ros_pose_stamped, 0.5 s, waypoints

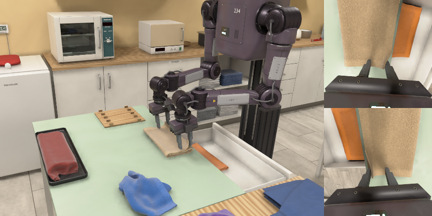R 389 -125 837, -14 0 -99, 99 -1 -14, 40. L 395 93 837, -14 0 -99, -99 0 14, 40. Base. Camera 1031 1100 1482, -43 -82 -38, -89 45 2
right_pose: {position: {x: 0.3891, y: -0.1255, z: 0.8371}, orientation: {x: -0.708, y: -0.703, z: 0.048, w: 0.050}}
right_gripper: {position: 0.0405}
left_pose: {position: {x: 0.3951, y: 0.0932, z: 0.8373}, orientation: {x: 0.704, y: -0.706, z: -0.049, w: 0.047}}
left_gripper: {position: 0.0396}
base: {forward: 0.0000, left: 0.0000, turn_left: 0.000}

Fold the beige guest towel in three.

right_pose: {position: {x: 0.3490, y: -0.1249, z: 0.8409}, orientation: {x: -0.708, y: -0.703, z: 0.048, w: 0.050}}
left_pose: {position: {x: 0.3557, y: 0.0927, z: 0.8410}, orientation: {x: 0.704, y: -0.707, z: -0.050, w: 0.048}}
base: {forward: 0.0000, left: 0.0002, turn_left: 0.000}
